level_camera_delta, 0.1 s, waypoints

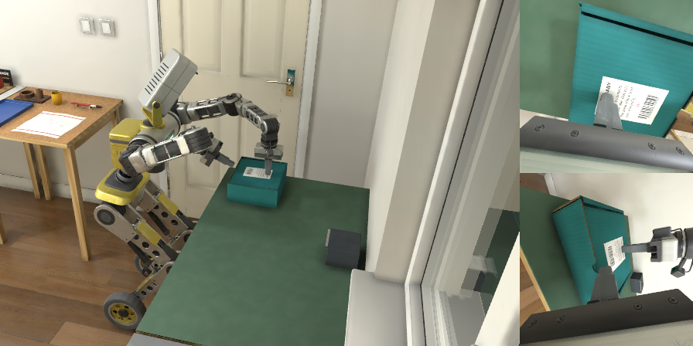R -71 1013 1784, 87 47 -11, 47 -88 -6, 0. L 84 1027 1757, 2 100 -1, -98 2 20, 0. Base. Camera 1124, 2 51 86, 100 -5 0

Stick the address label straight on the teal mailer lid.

R495505500501497506503 L500503500500500499500 B500500500
